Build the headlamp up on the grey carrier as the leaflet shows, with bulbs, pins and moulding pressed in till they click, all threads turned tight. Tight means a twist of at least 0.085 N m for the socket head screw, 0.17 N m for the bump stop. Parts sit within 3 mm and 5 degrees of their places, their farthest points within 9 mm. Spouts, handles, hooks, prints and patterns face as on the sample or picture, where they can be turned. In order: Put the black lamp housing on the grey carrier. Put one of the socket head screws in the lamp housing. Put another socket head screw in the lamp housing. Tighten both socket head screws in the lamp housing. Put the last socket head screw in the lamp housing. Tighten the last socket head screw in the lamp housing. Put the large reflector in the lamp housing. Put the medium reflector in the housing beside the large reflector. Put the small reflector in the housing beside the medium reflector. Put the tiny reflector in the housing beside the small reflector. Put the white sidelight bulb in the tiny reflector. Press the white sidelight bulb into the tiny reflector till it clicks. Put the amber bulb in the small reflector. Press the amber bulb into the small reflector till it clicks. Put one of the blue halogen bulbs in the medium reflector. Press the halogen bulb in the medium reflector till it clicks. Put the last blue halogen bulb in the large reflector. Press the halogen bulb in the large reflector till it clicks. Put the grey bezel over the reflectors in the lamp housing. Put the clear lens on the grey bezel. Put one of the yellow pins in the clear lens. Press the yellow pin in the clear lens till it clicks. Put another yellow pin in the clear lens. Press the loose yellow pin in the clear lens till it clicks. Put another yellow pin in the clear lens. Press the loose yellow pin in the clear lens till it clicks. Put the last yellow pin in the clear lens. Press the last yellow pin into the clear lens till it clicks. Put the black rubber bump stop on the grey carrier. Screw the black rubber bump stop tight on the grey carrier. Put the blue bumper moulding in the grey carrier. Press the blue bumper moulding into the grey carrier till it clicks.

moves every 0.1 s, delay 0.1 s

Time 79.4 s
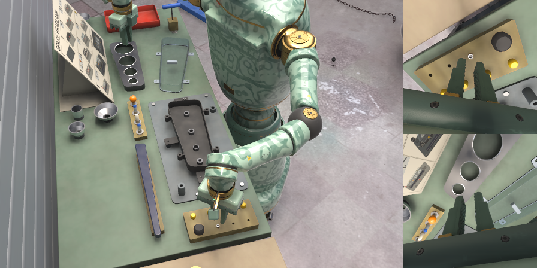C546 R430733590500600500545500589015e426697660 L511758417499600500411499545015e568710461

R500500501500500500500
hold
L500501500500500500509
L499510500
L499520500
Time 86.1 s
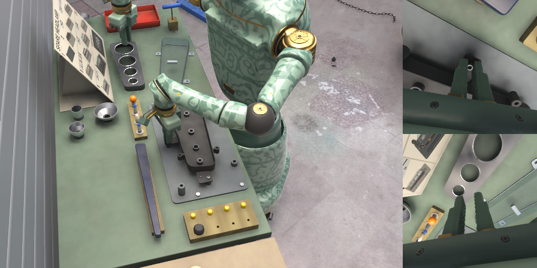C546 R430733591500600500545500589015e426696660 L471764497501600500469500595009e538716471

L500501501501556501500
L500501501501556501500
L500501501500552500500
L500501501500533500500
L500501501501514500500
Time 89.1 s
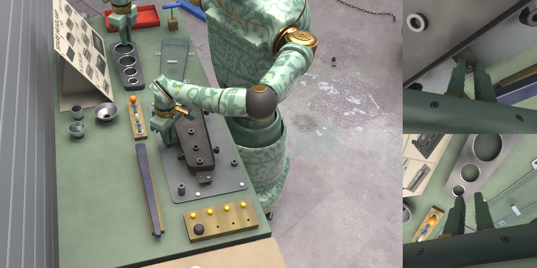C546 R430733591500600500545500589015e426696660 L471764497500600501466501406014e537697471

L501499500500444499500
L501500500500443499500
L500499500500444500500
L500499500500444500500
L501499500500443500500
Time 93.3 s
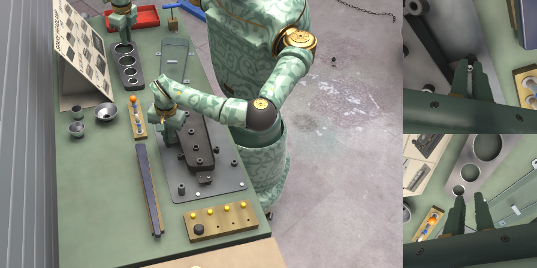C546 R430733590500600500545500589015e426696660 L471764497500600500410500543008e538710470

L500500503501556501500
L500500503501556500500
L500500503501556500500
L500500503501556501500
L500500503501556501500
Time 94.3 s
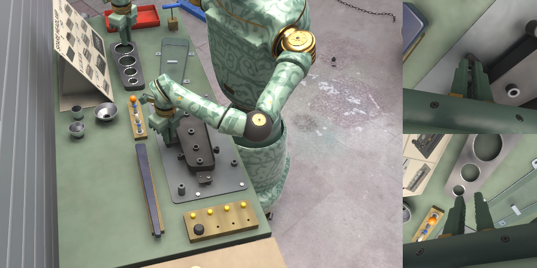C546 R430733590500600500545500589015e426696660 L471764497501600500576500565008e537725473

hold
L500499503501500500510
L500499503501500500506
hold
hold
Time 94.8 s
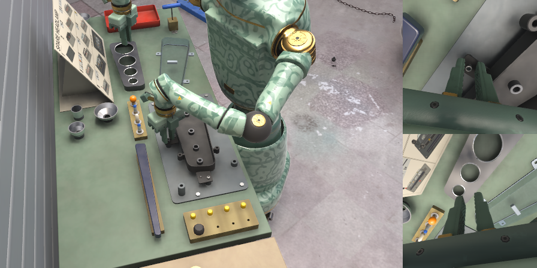C546 R430733591500600500545500589015e426696660 L471764497501600500577499563014e537725474

L501500499500496501500
L501500499500478500500
L501500500500458500500
L500499500500447500500
L500499500500445500500
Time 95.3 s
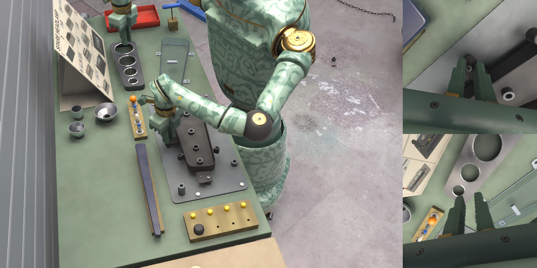C546 R430733591500600500545500589015e426696660 L471765497500600501546499589014e538721472

L500499500500445500500
L501499500500445500500
L501499500500445500500
L501500500500445500500
L500500501500445499500
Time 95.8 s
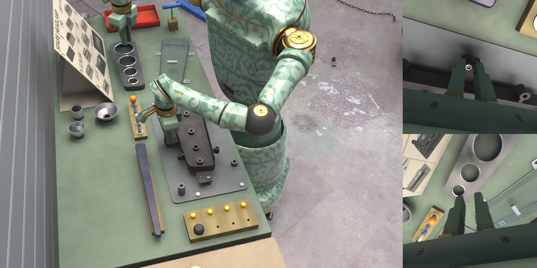C546 R430733590500600500545500589015e426696660 L471764497500600501451499587014e538713470

L500500501501444499500
L500499500500445500500
L501499499500445500500
L501499500500445500500
L500499501500444500500
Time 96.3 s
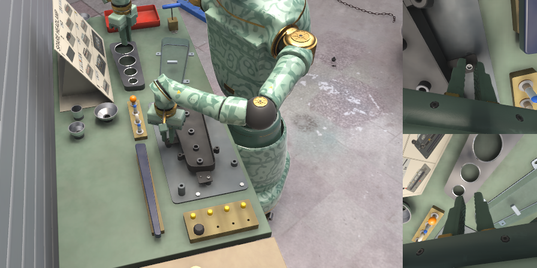C546 R430733591500600500545500589015e426696660 L471765497500600501400500506014e538706470

L500499501500444500500
L500499500500444500500
L501500500500445500500
L501500500500445500500
L501499500501445500500
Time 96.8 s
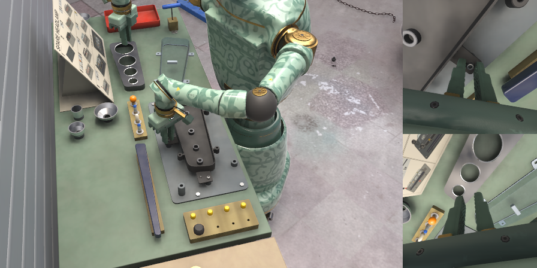C546 R430733590500600500545500589015e426696660 L471765497499600500441500419014e537698470

L500499500501445500500
L500499500500445500500
L501499500500445499500
L501499501500445500500
L500499500500444500500
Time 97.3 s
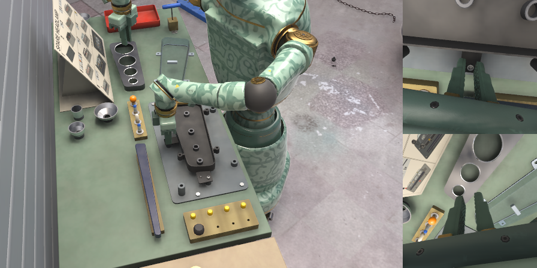C546 R430733591500600500545500589015e426696660 L471765497500600500536500407014e536691472

L500499500500445500500
L501499500500445500500
L501500500500445500500
L501499500500448500500
L500499500500467500500e498487506
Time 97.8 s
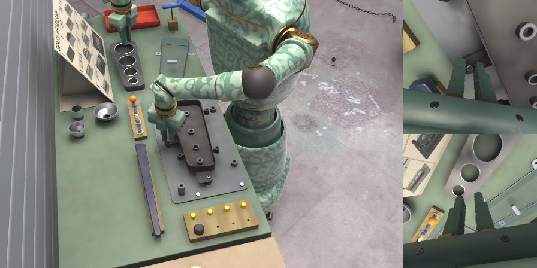C546 R430733591500600500545500589015e426696660 L471765497500600500598500479014e534683476

L500499500500487500500
hold
hold
L501500500500501500486
hold
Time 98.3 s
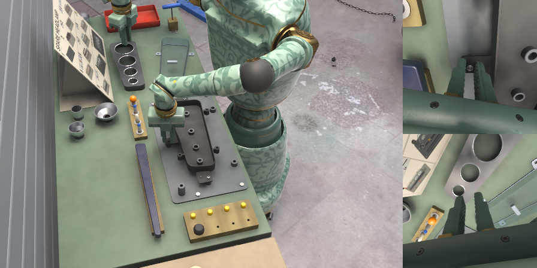C546 R430733590500600500545500589015e426696660 L471765497500600500600500500014e534681477

hold
hold
L501499501500504500500
L501499500500522500500
L501499500501542500500
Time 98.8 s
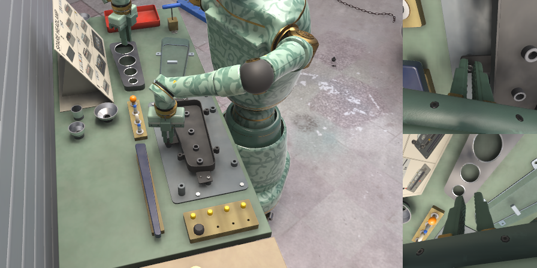C546 R430733590500600500545500589015e426696660 L471765497500600500600500494009e534682476

L501499500501553500500
L501499500500555500500
L501499500500556500500
L501499500501555500500
L501499501500555500500
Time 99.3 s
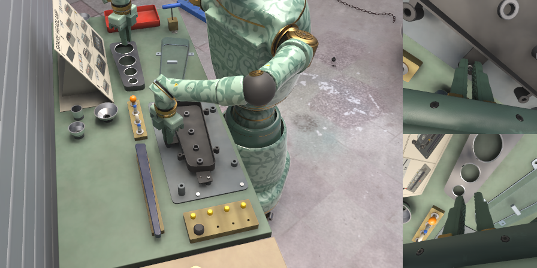C546 R430733591500600500545500589015e426696660 L471765497500600500561500421009e536690473

L501499501500556500500
L501499501501556500500
L501499501501555500500
L501499501500556500500
L501499501500555500500
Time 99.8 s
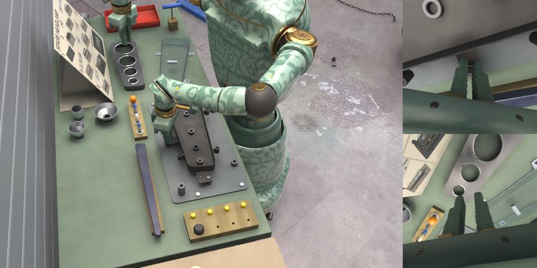C546 R430733590500600500545500589015e426696660 L471765497500600500457500410009e537700470

L501499501500556500500
L501499501500556500500
L501499501501555500500
L501499501501555500500
L501499501500555500500
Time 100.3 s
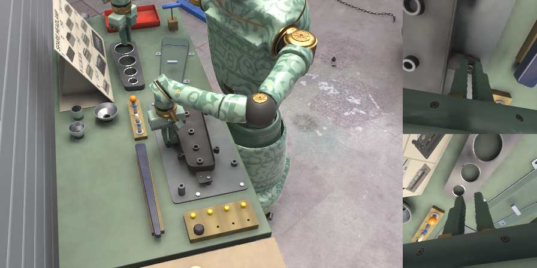C546 R430733590500600500545500589015e426696660 L471765497500600500401500488009e538708470

L501499501500555500500
L501499501500555500500
L501499501500556500500
L501499501500556500500
L501499501500556500500
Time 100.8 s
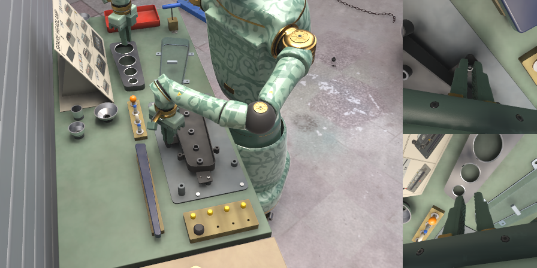C546 R430733590500600500545500589015e426696660 L471765497500600500437500577009e538715471

L501499501500555500500
L501499500500555500500
L501499500500555500500
L501499500500556500500
L501499500500556500500
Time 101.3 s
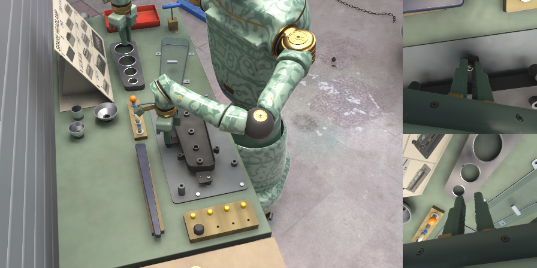C546 R430733591500600500545500589015e426696660 L471765497500600500531500595009e538722472

L501498500500551500500
L501498500500533500500
hold
R501499500
hold
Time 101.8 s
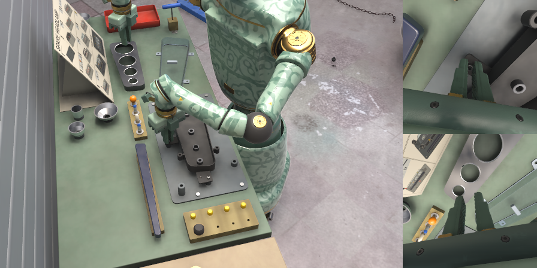C546 R430733591500600500545500589015e426696660 L471765497500600500579500561009e538726474

L501498500500500500510
L501498500500500500506
L501499501500496499500
L501500501500477499500
L500500501500457500500
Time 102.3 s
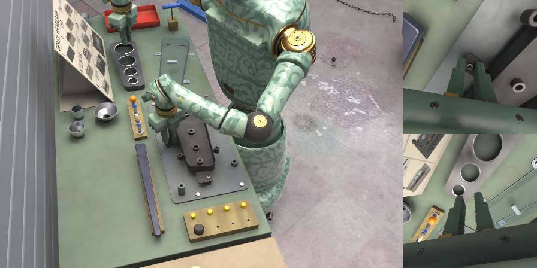C546 R430733590500600500545500589015e426696660 L471764496500600500578500562015e538725473

L500500500500446500500
L501500500500444500500e501489496
L501499500500445500500
L500499500500445500500
L500499500500444500500
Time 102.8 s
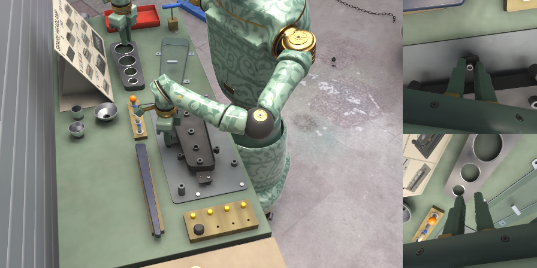C546 R430733590500600500545500589015e426696660 L471765497500600500491500600015e538718471

L501499500499444500500
L501499500499444500500
L500499501500445500500
L500500501500444500500
L501500500500444500500
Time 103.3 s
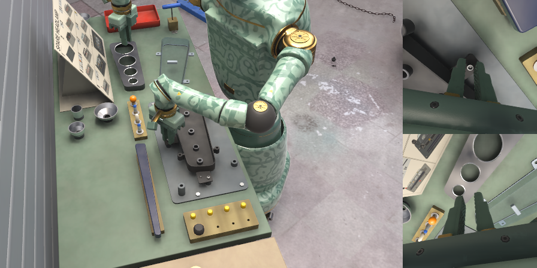C546 R430733590500600500545500589015e426696660 L471765497501600500416501554015e538711470

L501499500500444500500
L500499500500445500500
L500499501500444500500
L501499501500445500500
L501499500500445500500
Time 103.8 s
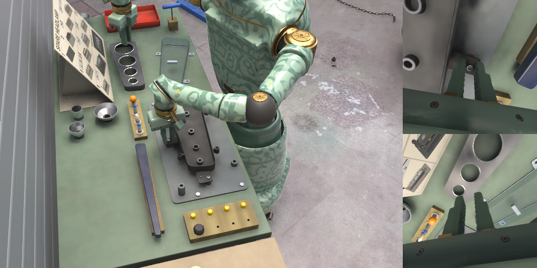C546 R430733590500600500545500589015e426696660 L471765497501600501414501448015e538702470

L500500500500445500500
L500500500500444500500
L501499501500444500500
L501499501500445500500
L500499500500445500500
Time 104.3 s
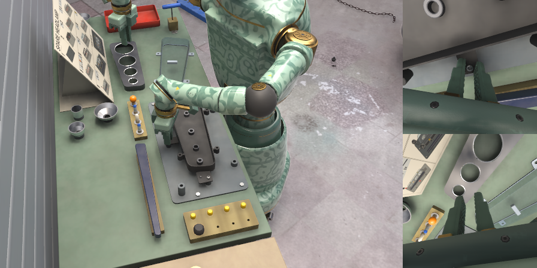C546 R430733590500600500545500589015e426696660 L471765497500600501497501400015e537695471

L500499500500444500500
L501499500500444500500e496481506
L501500500500445500500
L500499501500445500500
L500499501500445500500
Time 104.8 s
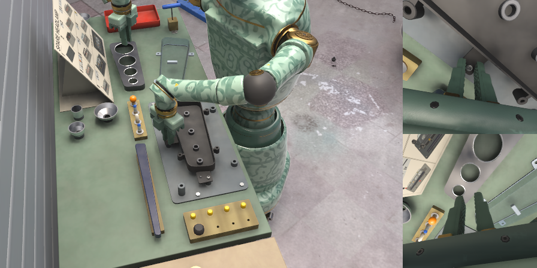C546 R430733590500600500545500589015e426697660 L471765497500600501583500444015e535686474

L501499500500448500500
L501500500500467500500
L500499500500487500500
hold
L500499500500500500500
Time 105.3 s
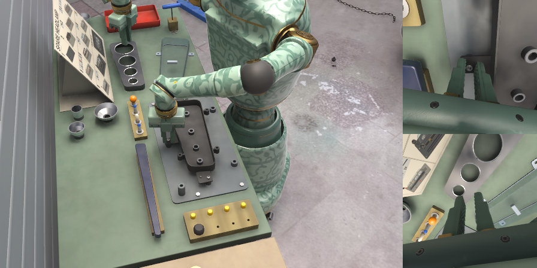C546 R430733590500600500545500589015e426697660 L471765497500600500600500501015e534682476

L501500501500500500486
hold
hold
hold
L501500500500504500500
